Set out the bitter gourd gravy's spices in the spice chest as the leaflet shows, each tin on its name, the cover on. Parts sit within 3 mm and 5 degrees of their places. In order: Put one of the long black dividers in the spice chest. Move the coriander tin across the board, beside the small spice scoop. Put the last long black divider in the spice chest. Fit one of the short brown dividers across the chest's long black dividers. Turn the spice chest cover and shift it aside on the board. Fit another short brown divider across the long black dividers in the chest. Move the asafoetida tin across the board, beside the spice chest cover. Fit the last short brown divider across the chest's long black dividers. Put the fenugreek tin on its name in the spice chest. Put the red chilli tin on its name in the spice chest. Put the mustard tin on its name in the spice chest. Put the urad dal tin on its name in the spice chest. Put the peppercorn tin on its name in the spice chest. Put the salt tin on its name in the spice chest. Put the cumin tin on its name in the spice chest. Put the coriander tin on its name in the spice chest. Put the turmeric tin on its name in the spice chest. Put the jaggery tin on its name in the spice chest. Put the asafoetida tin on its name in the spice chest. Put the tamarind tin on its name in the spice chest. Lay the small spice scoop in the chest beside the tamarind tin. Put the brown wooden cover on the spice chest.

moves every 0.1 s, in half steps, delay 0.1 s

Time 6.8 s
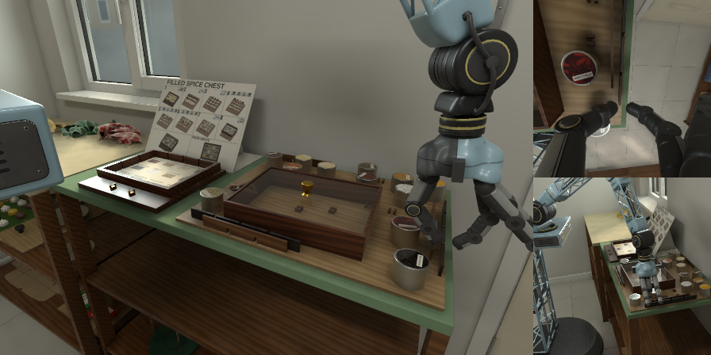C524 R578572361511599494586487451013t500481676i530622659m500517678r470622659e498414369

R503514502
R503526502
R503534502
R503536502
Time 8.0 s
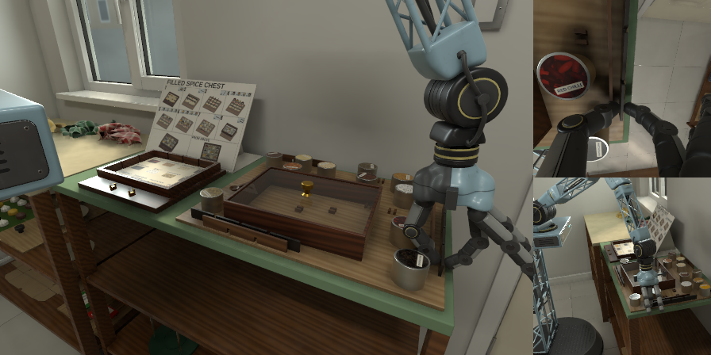C524 R579584361511599494586487451004t500484676i530624657m500512678r470624657e503423370

Rt500504499i500500501m500492497r500500501
R500498500t500515492i500494505m500475486r500494505
R500486500t500526486i500493506m500461474r500493506
R500470500t500529483i500490508m500457470r500490508
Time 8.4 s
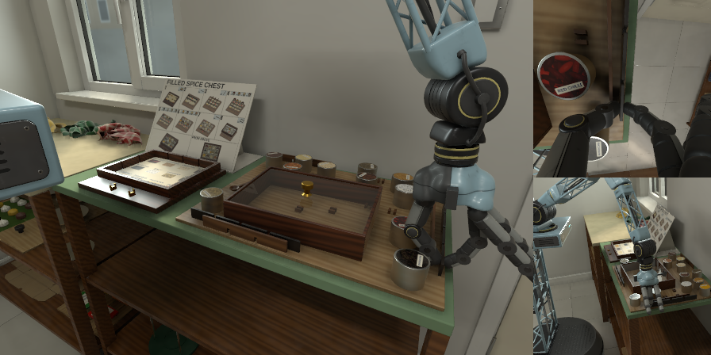C524 R580583361511599494586487451000t500487675i530618663m500509677r470618663e503422370

R499440502i500494505r500494505
R495416504500498500500i500496503r500496503
R476396517500492500500i500498501r500498501
R453398536499484502500i500498501r500498501
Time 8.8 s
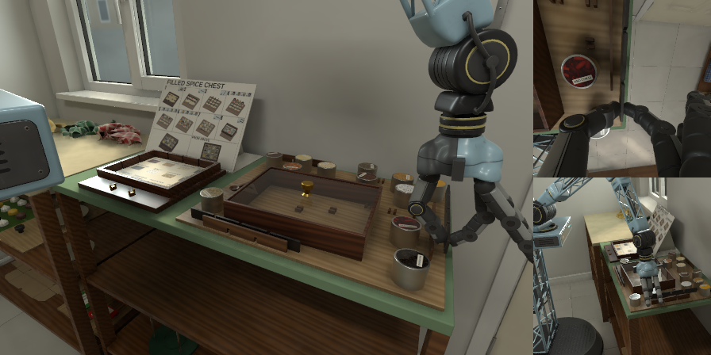C524 R578566363512599494587487453000t500488674i530610669m500509677r470610669e494410369

R427424557497474501500i500498501r500498501
R407460572497468501500i500495503r500495503
R394484580499464502500
R393494582499464502500i500495503r500495503
